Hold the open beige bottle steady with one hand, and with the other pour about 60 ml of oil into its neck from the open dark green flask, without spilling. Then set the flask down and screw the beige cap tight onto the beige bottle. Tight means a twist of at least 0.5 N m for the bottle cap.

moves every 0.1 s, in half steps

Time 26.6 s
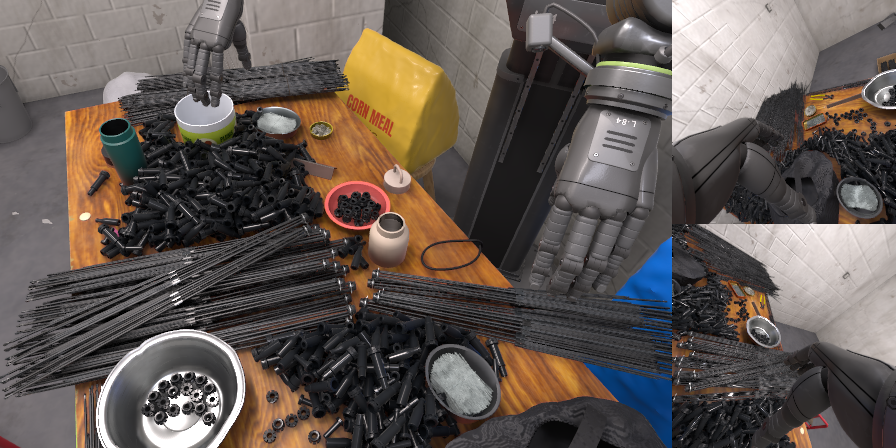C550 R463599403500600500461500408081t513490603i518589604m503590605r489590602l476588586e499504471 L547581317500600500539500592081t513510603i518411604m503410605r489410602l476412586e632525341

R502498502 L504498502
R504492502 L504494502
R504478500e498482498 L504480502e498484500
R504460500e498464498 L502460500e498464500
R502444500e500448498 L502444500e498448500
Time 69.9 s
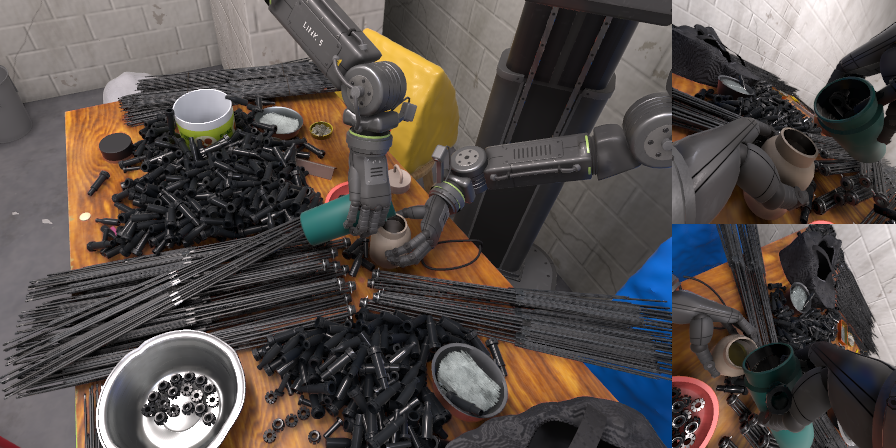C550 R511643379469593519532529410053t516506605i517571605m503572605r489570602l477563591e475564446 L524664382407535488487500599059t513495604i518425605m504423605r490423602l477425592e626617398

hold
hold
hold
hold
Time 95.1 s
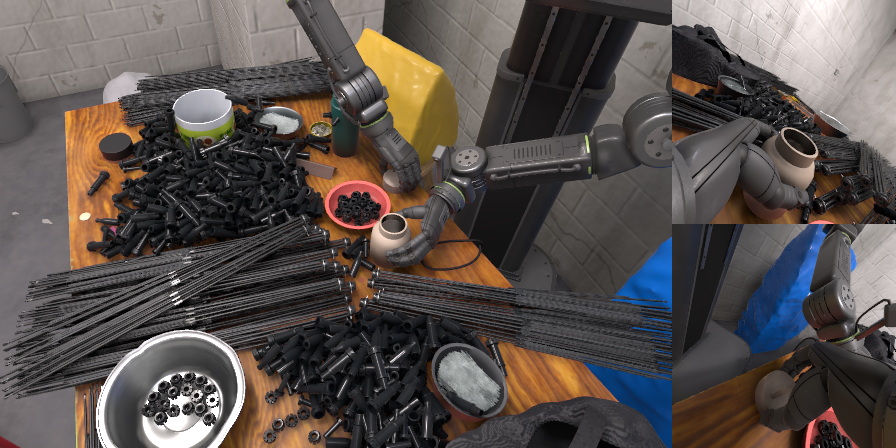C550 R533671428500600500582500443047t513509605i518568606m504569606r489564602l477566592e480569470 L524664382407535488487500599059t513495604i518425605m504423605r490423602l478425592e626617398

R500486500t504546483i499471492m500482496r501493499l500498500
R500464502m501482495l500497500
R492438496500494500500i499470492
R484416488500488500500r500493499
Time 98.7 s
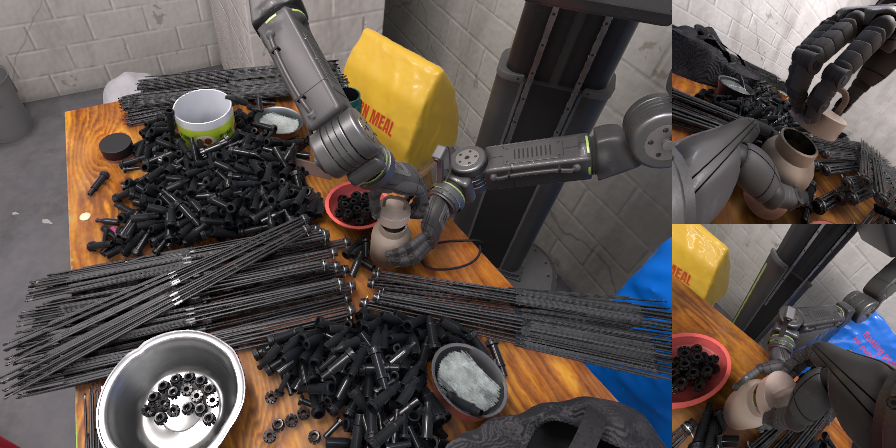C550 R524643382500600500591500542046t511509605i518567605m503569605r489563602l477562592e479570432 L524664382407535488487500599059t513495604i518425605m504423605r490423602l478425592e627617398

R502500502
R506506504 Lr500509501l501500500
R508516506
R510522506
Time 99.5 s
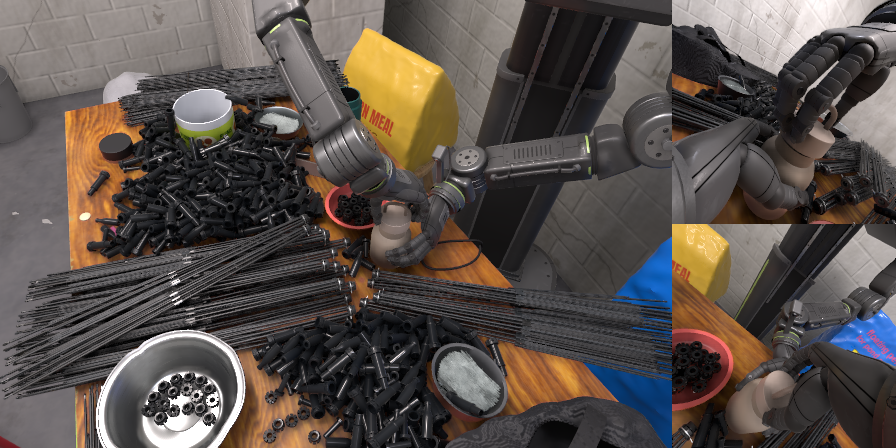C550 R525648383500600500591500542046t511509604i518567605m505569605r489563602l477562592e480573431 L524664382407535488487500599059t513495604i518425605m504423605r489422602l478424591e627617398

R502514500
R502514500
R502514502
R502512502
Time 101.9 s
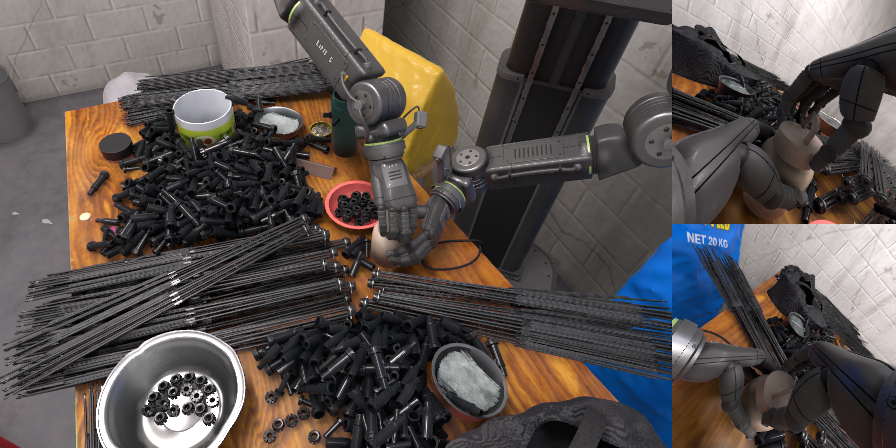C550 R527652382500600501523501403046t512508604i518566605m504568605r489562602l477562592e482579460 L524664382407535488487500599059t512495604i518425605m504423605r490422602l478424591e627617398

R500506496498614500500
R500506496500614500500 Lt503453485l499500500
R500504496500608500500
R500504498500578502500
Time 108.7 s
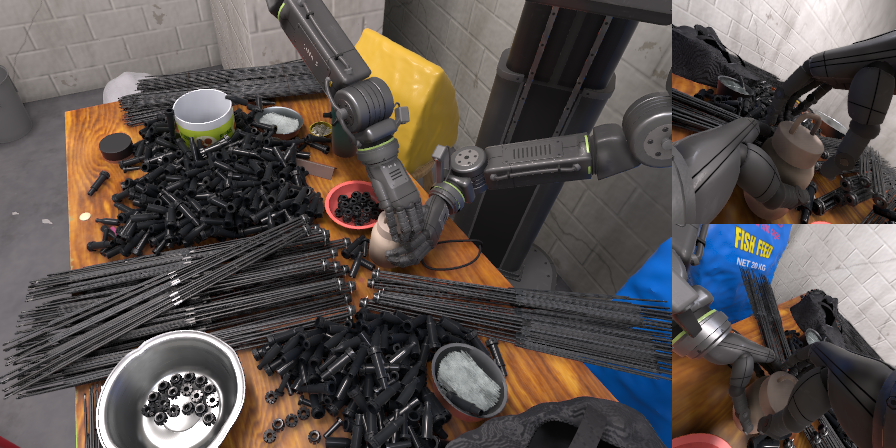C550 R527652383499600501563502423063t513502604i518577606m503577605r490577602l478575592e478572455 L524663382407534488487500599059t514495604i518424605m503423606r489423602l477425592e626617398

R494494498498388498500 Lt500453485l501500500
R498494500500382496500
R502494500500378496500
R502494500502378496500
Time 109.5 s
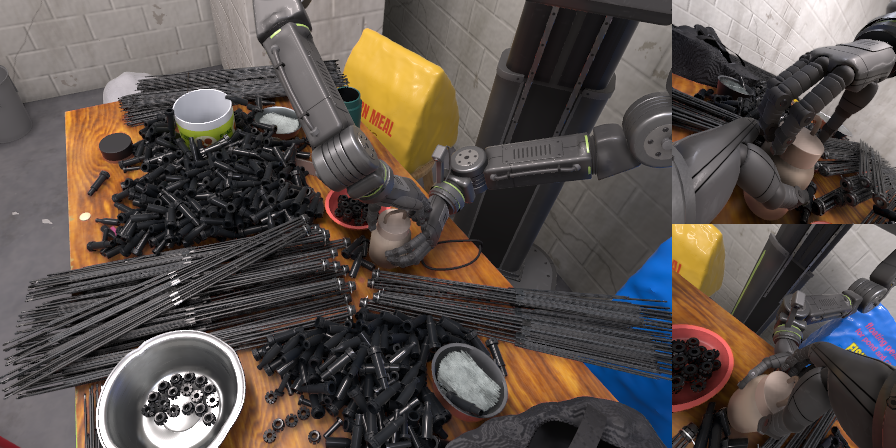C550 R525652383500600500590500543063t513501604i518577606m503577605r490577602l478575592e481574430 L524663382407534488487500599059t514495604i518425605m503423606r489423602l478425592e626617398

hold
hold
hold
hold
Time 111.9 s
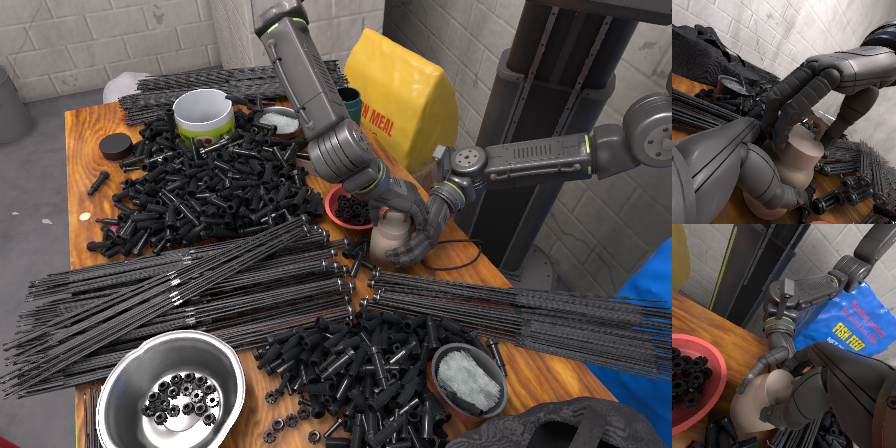C550 R526653383499600500600501509046t515510605i517568605m503569605r489563602l477571592e479572437 L524663382407534488487500599059t512495604i518425605m504423606r490422602l478424591e627617398

R506500500498606498500
R506500500498606500500
R506500500500606500500t500546481r501494499l500499500
R508500498500604498500
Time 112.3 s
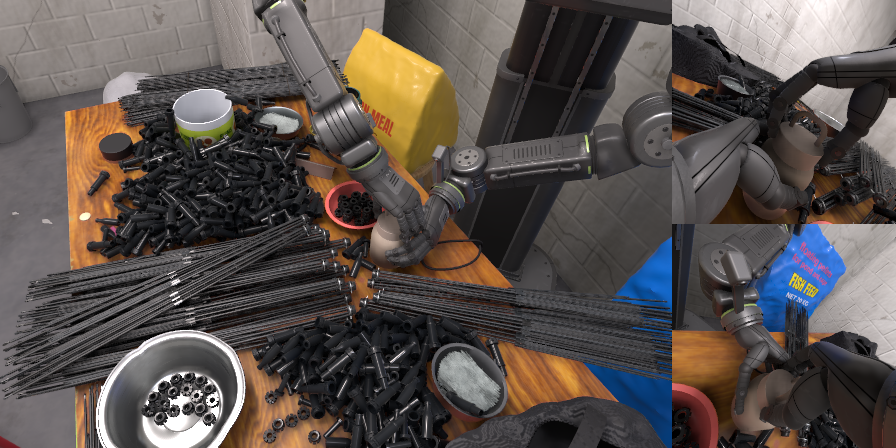C550 R526653383498600501586502449046t515510605i517568605m503569605r489563602l477570592e477569447 L524663382407534488487500599059t512495604i518425605m504423606r490422602l478424591e626617398

R508500498498604498500
R508500498498604498500
R506500496498604500500t500546481i500474494m501485496
R504500494496606500500
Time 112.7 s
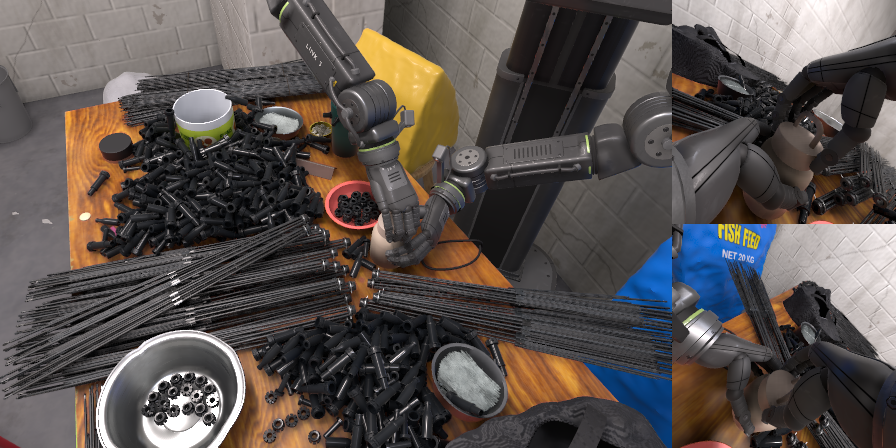C550 R527653382500600502542501409046t512510605i517568605m503569605r489564602l477569592e479575457 L524663382407534488487500599059t512495604i518425605m504423606r490422602l478424591e627617398

R502500494496608502500
R500498494498608502500
R498498496498600502500
R498498498498570502500t506547481i499476494r501493499 Lt502453485r500509501l499500500
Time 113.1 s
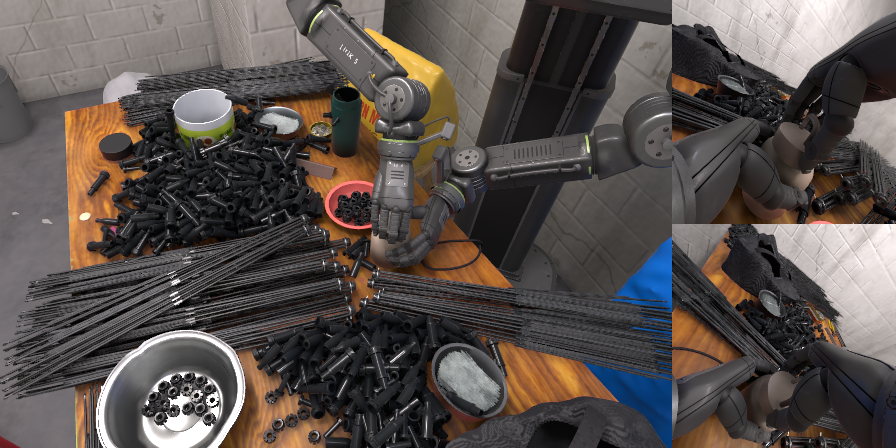C550 R527653381501600500482500402046t504509604i519566605m504570605r490567602l477569592e487587462 L524663382407534489488500599059t512495604i518425605m504423606r490422602l478424591e626617398

Rt512547482i499478495
Rt518547483i498480495r500491498
Rt520547482
Rt521547482m498483496
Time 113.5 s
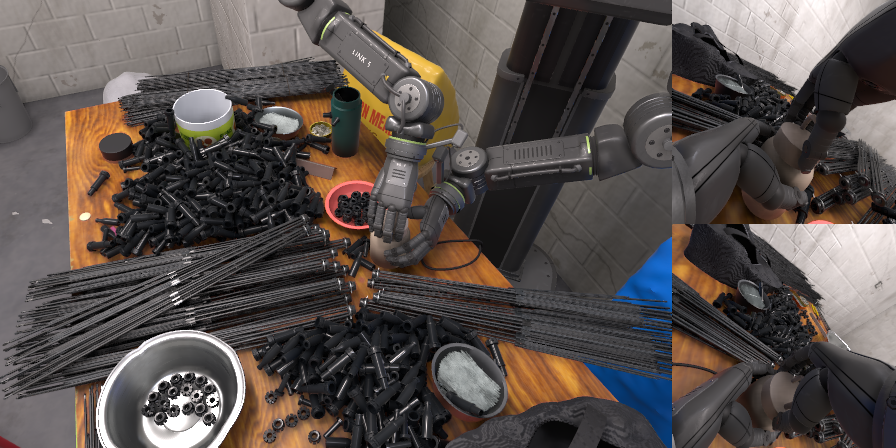C550 R527653381500600499468499405045t500510603i520564605m506570605r490568602l477569592e490590462 L524663382407535490489500599059t512495604i518425605m504423606r490422602l478424591e626617398

Rt522547481r500491499
hold
Rt523548480i496479494m497483496
hold
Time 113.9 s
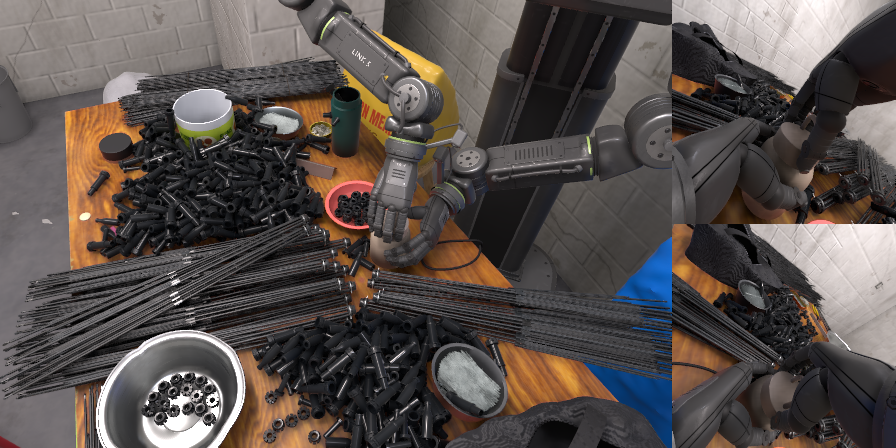C550 R527653381500600499468499405045t502510603i520565605m506570605r490568602l477569592e490590462 L524663382407534490490500599059t511495604i518425605m504423606r490422602l478424591e627617397

Rt523548479r499491499
R500498500502506500500 Lt505453486r501509500
R500498500502508500500
R500498500502516500500
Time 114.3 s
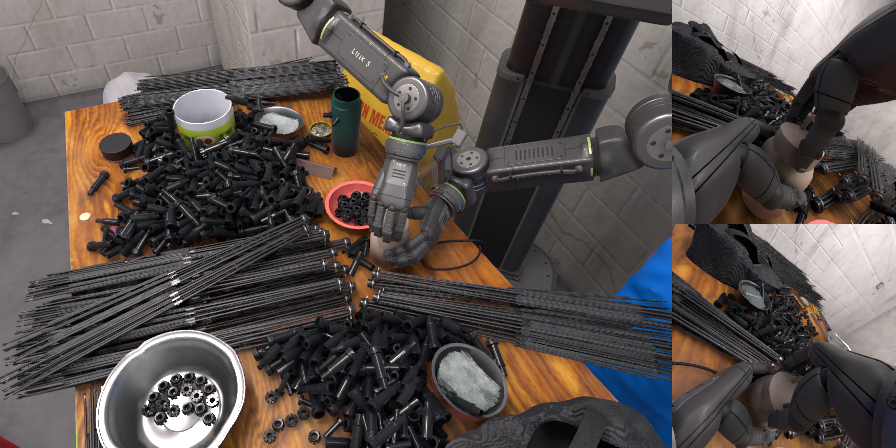C550 R527653381500600499468499405046t505510604i519565605m504570605r489568602l477569592e489590462 L524663382407534491490500600059t511495604i519425605m504423606r490422602l478424591e627617397

R502500500502524500500
R502500500502530500500e516522488
R500498500502530502500
R500498500502524502500 Lt506453486
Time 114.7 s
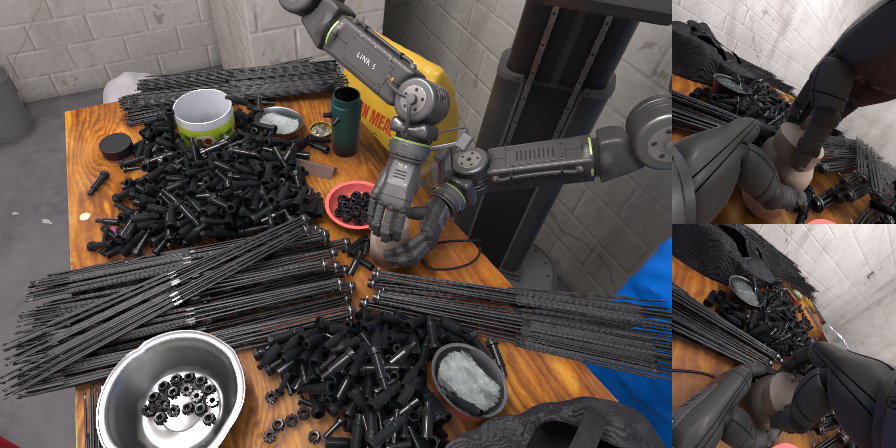C550 R527653381500600499458499409045t502510603i520564605m504571605r489568602l477569592e491592461 L524663382406534492491500600059t511495604i519425605m504423606r490422602l478424591e627617397

hold
hold
hold
Lt507453485
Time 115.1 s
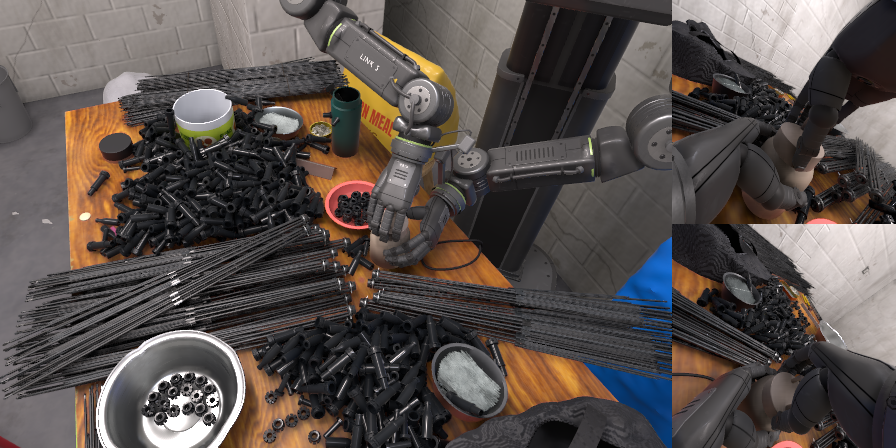C550 R527653381500600499455499411045t501510603i520564605m504571605r489568602l477569592e492593461 L524663382406534492491500600059t511495604i519425605m504422606r490422602l478424591e627617397

hold
hold
hold
hold
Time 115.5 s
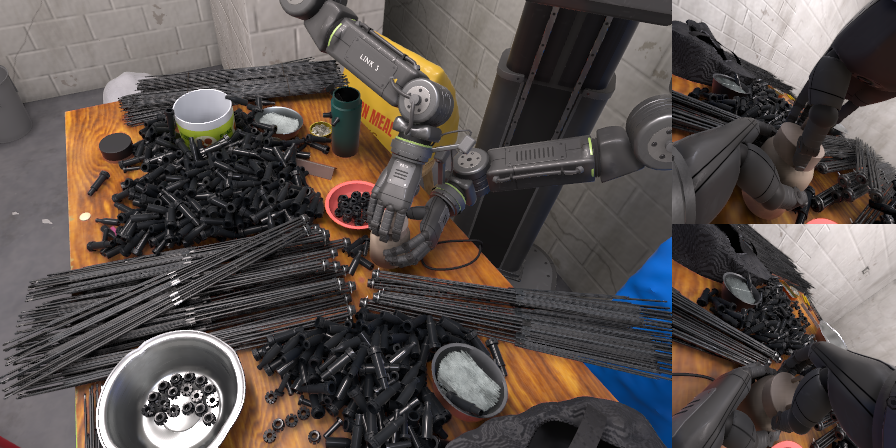C550 R527653381500600499455499410045t501510603i520564605m504571605r489568602l477569592e492593461 L524663382406534492491500600059t512495604i519424605m504422606r490422602l478424591e627617397

hold
Lt508452485i497528496
Rt517532493i498487497m498489498r500495499
Rt503506500i499498500m500498500r500499500
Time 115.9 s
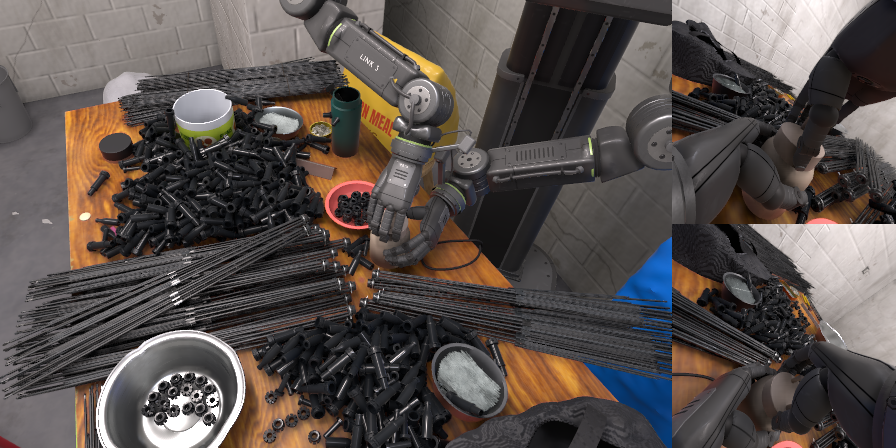C550 R527653381500600500455500411045t500510603i520564605m504571605r489569602l477569592e492593461 L524663382406534492491500600059t512495604i519425605m504423606r490422602l478424591e627617397

Rt501499500i500501500m500501500r500501500l500501500
Rt503499500i499502500m500501500r500501500l500502500
Rt504498501i499503500m499502500r500501500l500503500
Rt503498500i499503500m499502500r500502500l500503500
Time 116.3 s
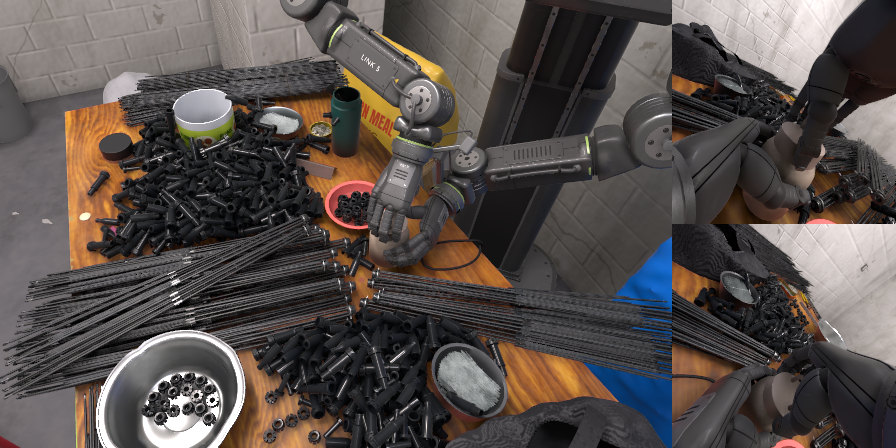C550 R527653381500600500453500412049t500508602i521565605m505573605r490572602l477572592e492594461 L523664382407534490489500599059t515496604i518425605m504423606r490423602l478425592e626617398

Rt505494500i499509500m499507500r500506500l500506498
Rt508490501i499516500m499512500r500513500l500511496
R500500502500502500500t509488501i498522498m499514500r500513500l500511495 Lt503452485i498527497m501514498l500502501
Rt507493501i497512499l500508496
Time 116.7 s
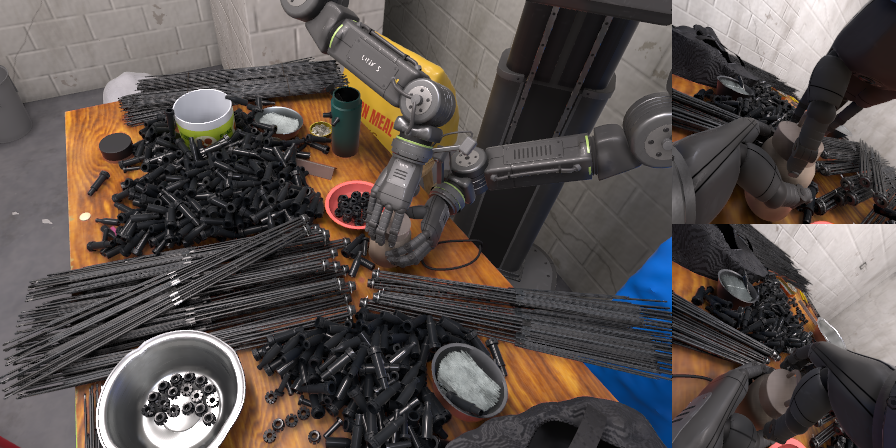C550 R527653381500600500452500412072t507498604i520581605m504585605r489583603l477581589e492594461 L524663382407534488488500599059t517495604i517425605m504424606r490424602l477426592e626617398

Rt505498501i498501500m500503500r500502500l500505498
Rm500498500r500498500l499502499 Lt500452485r501508500l500499500
R502492500i500496501m500496500r500496500
R502476500t501501500m500495500l500499501 Ll500501500
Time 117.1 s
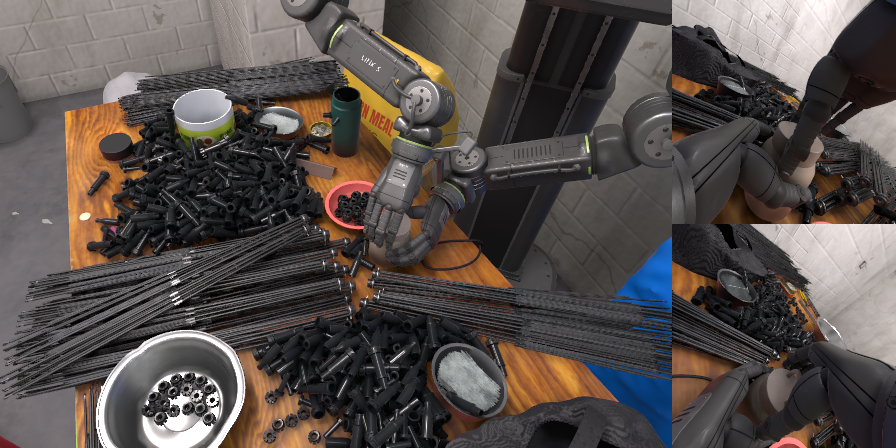C550 R527653381500600500452500412076t512496604i518583605m503587605r489584602l476584588e492594461 L524663382407534488488500599059t517495604i517425605m504424606r490424602l477426592e626617398

R500454500m500495500l500498501
R498432502498498498500 Lt499452485i499528497l500499500
R482422506496494492500
R456420511492488482500
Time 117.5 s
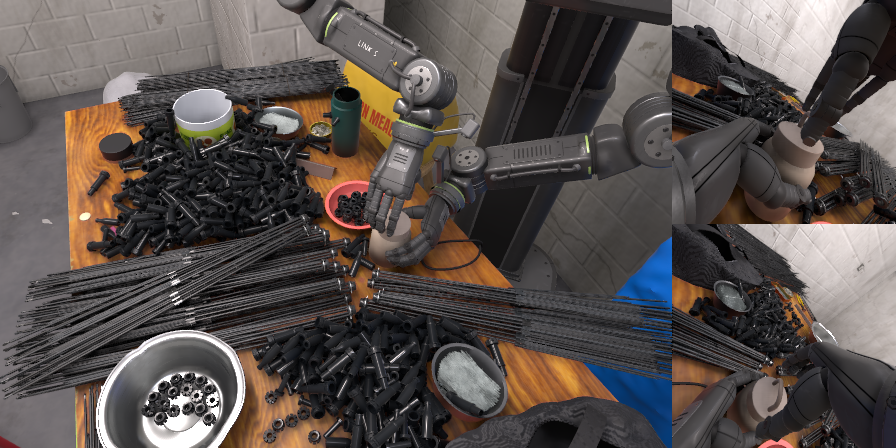C550 R526643381502600499453500412072t513497604i518582605m503582605r489582602l477581589e489590461 L524663382407534488488500599059t516495604i517425605m504424606r490424602l478426592e626617398

R430422516491482474500
R415424520487478468500 Lt499452485i499527497r502508500l499501500
R415428520487478466500
R423436518487482470500 Ll501500500
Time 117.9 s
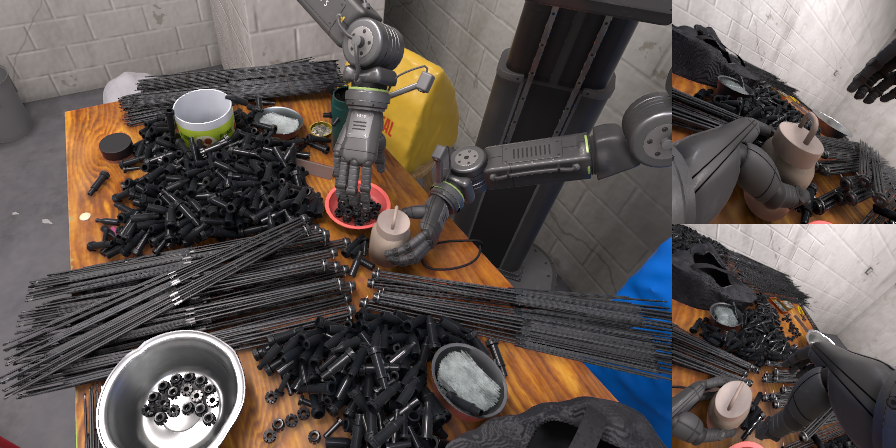C550 R513631384519598494464501407072t513497604i518582605m503582605r489582602l477581589e478563471 L524663382407534488487500599059t515495604i518425605m504424606r490423602l477427592e626617398

R442450512491486478500
R466470507494492486500
R486486502496496494500
hold
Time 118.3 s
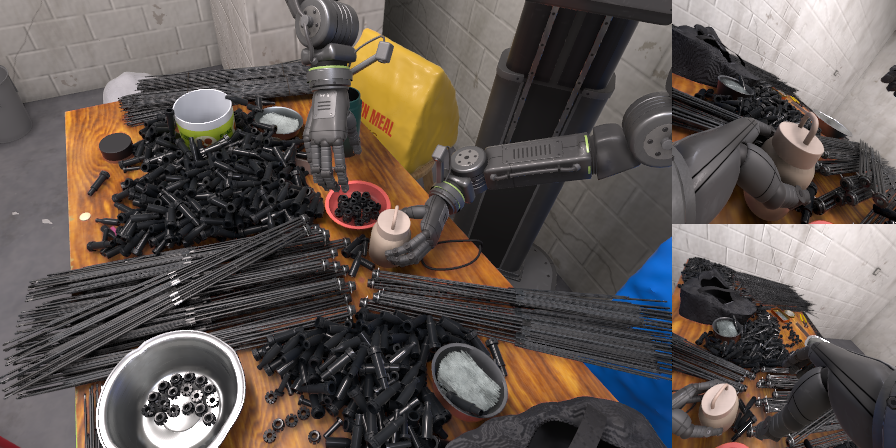C550 R506625386529595491470500405072t513497604i518582605m503582605r489582602l477581589e476547474 L524663382407534488487500599059t515495604i518425605m504423606r490423602l478426592e626617398

hold
Lt498452485
hold
hold
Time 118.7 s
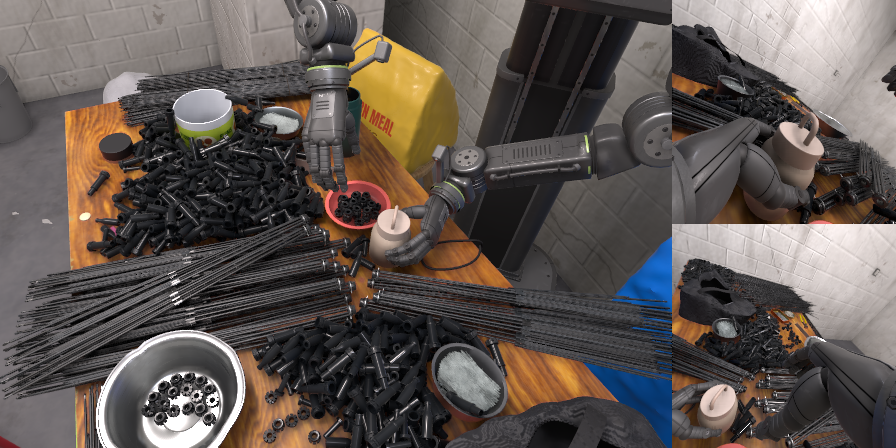C550 R506625386530595491470500405072t513497604i518582605m503582605r489582602l477581589e476547474 L524663382407534488487500599059t513495604i518425605m504423606r490423602l478425592e626617398

Lt498465493i499519499m500510499r501506500
Lt500490500i499506500m500503500r500502500
Lt501501500i500499500m500499500r500500501l500499500
Lt501501500i500498500r500499500
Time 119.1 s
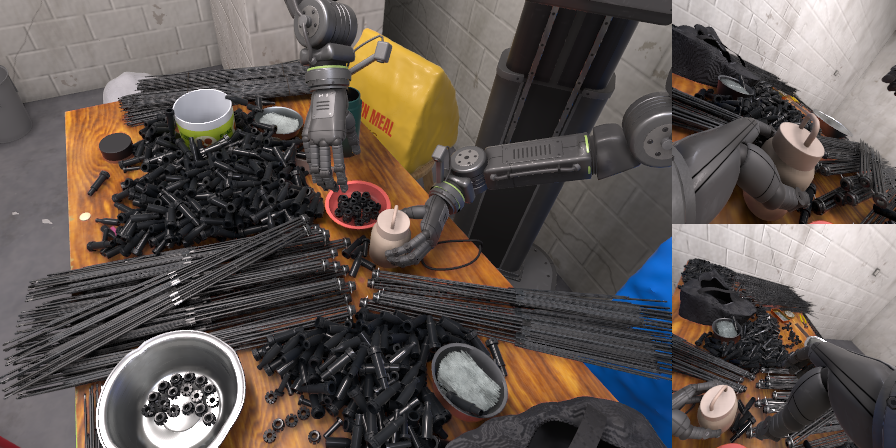C550 R506625386529595491470500405072t513497604i518582605m503582605r489582602l477581589e476547474 L524664382407534488487500599062t513498604i518424605m504423606r490422602l478425592e626617398

Lt500501500i500498500m500498500r500498500l500498499
Lt500501500i500498500m500497500r500497500l500497499
Lt500505499i499494500m500494500r500494500l500494498
Lt500511499i499490499m500490500r500490500l499489495
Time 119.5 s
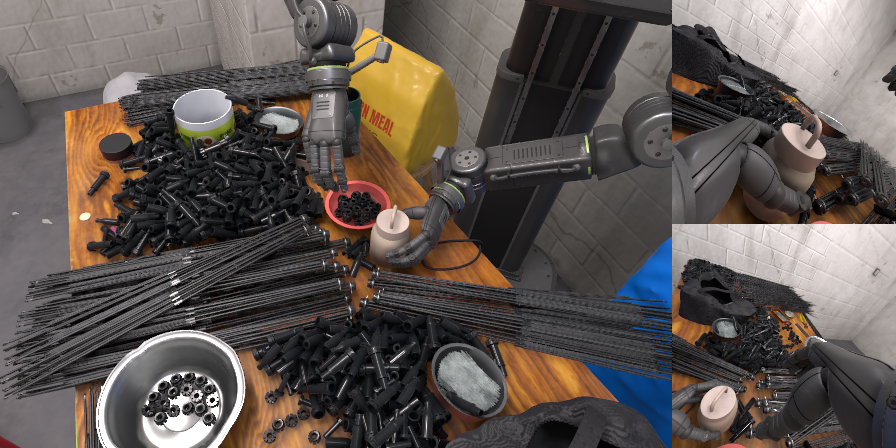C550 R506625386529595491470500405072t513497604i518582605m503582605r489582602l477581589e476547474 L524664382407534488487500599068t514501604i518420605m504419606r490419602l478423591e626617398

Li500491499r500491500
Lt499504500l499494497
L504496502t499499501i500500501m500499500r499500500l499497499
L510490502i500503501m500502499r500503500
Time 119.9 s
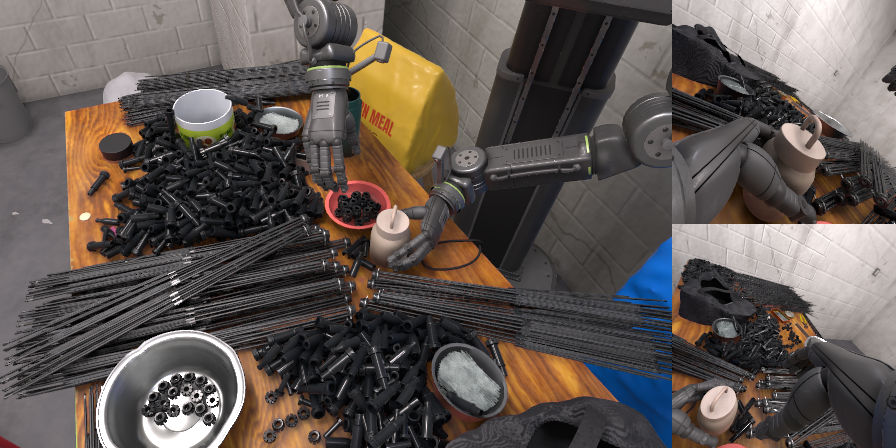C550 R506625386529595491470500405072t513497604i518582605m503582605r489582602l477581589e476547474 L524663382407534488487500599081t513509604i518411604m504411606r490410602l477416588e627617398

L518480504t500498501m500503500r500504500
L528468505500498498500
L536456509500494496500
L542446513502486492500e544508509
